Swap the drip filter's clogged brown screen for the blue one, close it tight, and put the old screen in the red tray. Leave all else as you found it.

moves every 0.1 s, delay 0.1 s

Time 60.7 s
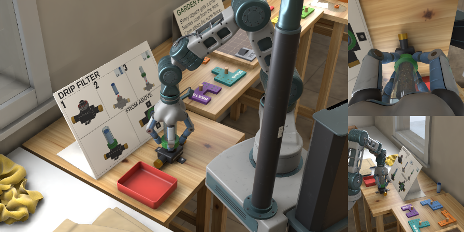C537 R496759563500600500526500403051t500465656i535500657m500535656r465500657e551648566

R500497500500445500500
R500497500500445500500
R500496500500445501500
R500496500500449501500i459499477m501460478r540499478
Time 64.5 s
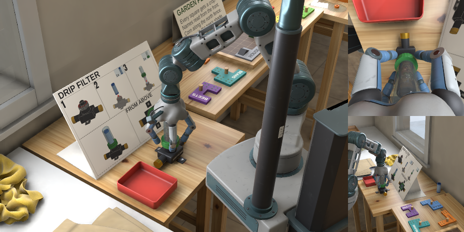C537 R496758563500600500497500600065t500458657i542500657m500542657r458500657e554650565

R501500500500555500500
R500500500500555500500e505504497
R500500500500555500500
R501500500500551501500
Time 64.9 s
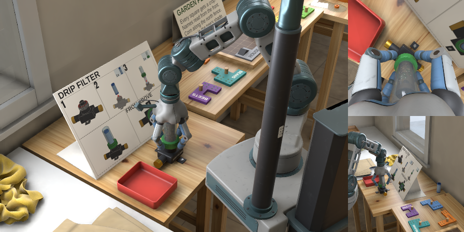C537 R496759563500600500579500562065t500458657i542500657m500542657r458500657e555652564

R500500500500532501500
R499500500500511500500
hold
hold
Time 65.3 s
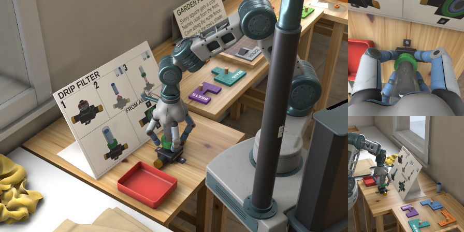C537 R496759562500600500596500527065t500458657i542500657m500542657r458500657e555652564

Rt500505500i496500500m500495500r504500500
Rm500491500
Rt500505500i496500500m500496500r504500500
R500500500500495500500t500505500i496500500m500496500r504500500
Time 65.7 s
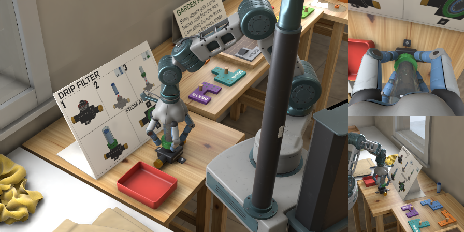C537 R496759563500600500596500528058t500461657i540500657m500538657r461500657e555652564

R500500500500477500500t500499500i496500500m500501500r504500500
R500500500500457500500t500499500i496500500r499500500
R501500500500447500500t500507498i492500498m500491498r508500498
R501500500500445500500t500519493i475500490m500473490r525500490
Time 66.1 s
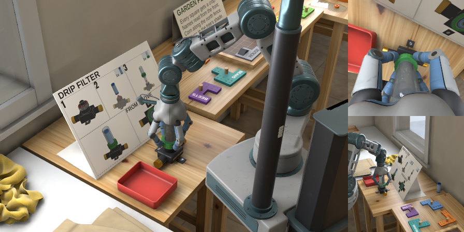C537 R496758563500600500575500566057t500462658i537500657m500538657r462500657e554651565

R500500500500445500500t500528487i461500479m500460479r540500479
R500499500500445500500t500530485i458500475m500458476r542500476
R500499500500445500500t500529486i458500476r541500477e500500500
R500499500500444500500
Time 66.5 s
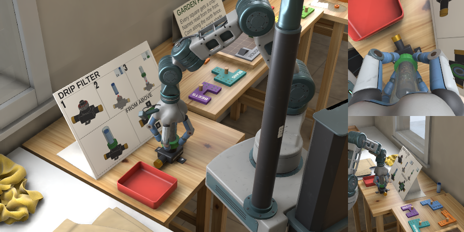C537 R496759562500600500513500599051t500465656i535500657m500535657r465500657e554650565

R501499500500444500500
R501499501500445499500t500528487
R501499501500445499500
R501499501500445500500
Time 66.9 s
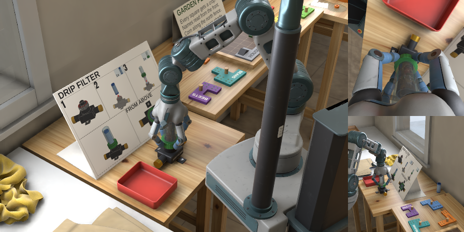C537 R496758562500600500427500569051t500465656i535500657m500535657r465500657e553649566

R501499501500445500500
R500499501500445499500e500501500
R500499501500445499500
R501499501500445500500
